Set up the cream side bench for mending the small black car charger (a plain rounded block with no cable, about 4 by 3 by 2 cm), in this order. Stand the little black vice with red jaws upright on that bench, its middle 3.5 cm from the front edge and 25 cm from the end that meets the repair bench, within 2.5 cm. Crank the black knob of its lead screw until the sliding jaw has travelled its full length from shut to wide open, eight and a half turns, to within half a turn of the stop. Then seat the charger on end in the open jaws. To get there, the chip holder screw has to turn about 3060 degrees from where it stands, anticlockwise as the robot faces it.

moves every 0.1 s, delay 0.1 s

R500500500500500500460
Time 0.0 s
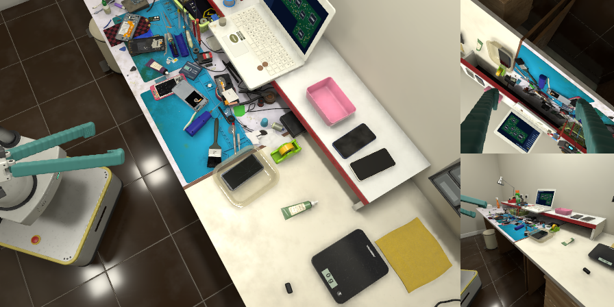C569 R410738352575548546434544561190e242616363

R502501504499498500460
R504502510497496500460
R508503517493494499500
R511504524490491498460
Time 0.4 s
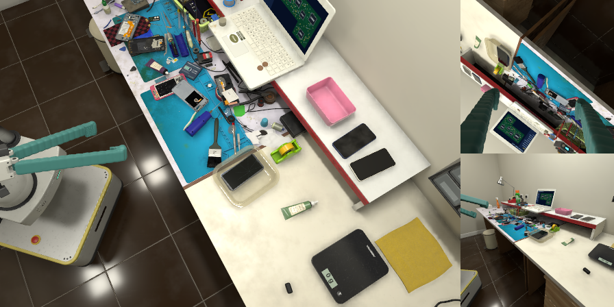C569 R411739355573550547432546557185e243616362

R512505527489490498460
R512505527488489497460
R511504527487489496460
R511505526486490496460
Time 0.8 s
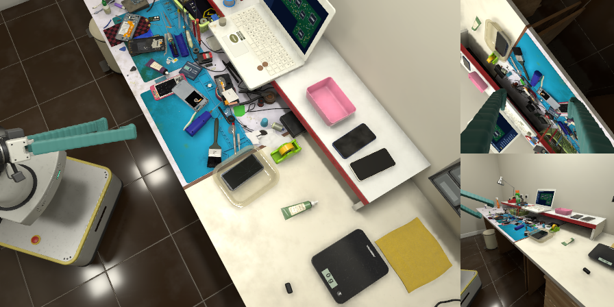C569 R417741366567557548426557537150e242615355

R510504526486490495460
R511504526486489494460
R511505525487489494460
R511505526487489494460
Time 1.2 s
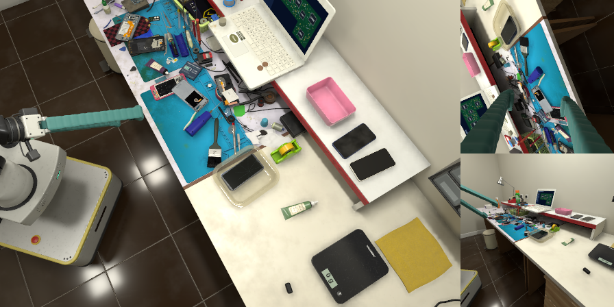C569 R422743378564563544427567511114e242615348

R512505526487490493460
R512505527486490492460
R512505527486489492460
R512504528487489492460
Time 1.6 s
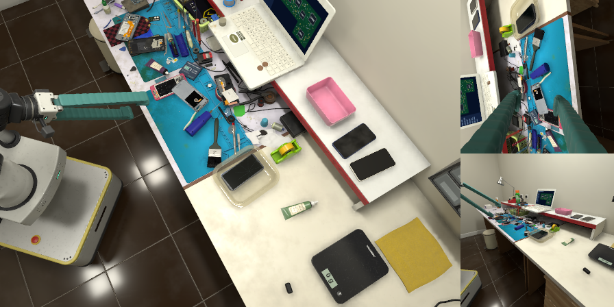C569 R427745389565566539434574485078e246614342

R513505528487489492460
R512505529487490492467
R513505530486490491500
R513504532486489491500
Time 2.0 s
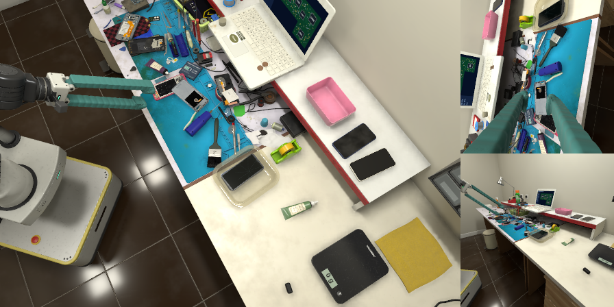C569 R433748402567566534447575460042e254613339

R514505532486489490500
R514504534485489489500
R515503538484489488500
R516503542483488488500
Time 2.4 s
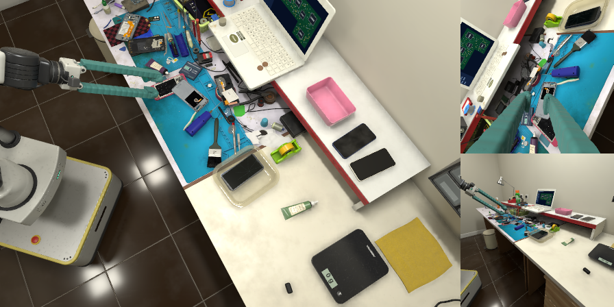C569 R440752415572563529466569436031e266612340

R518504545482487486500
R519508546482487485500
R519511547482487484500
R519514546482487484500
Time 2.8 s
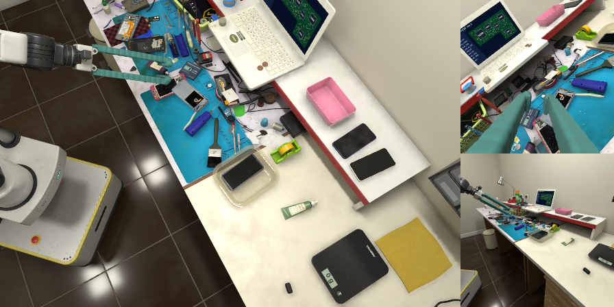C569 R448757434579556525491551414031e283613350

R519516544483488484500
R519518542484488484500
R519519541485489485500
R518518538488490487500
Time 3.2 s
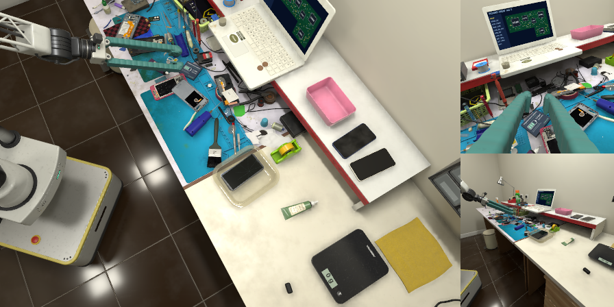C569 R457765452586545525514525404031e303617369

R516517535491492489500
R513513527494494491500
R509510520496496494500
R505504510498497497500
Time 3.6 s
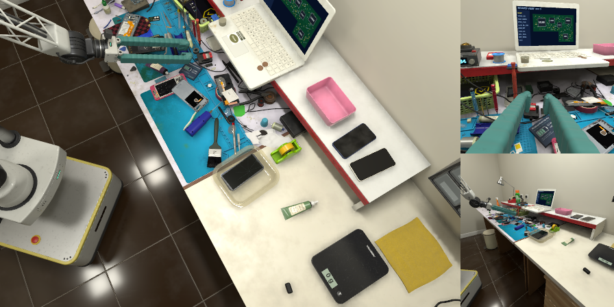C569 R463771466589536528526509404031e319624388

R502501504
hold
hold
R501500500
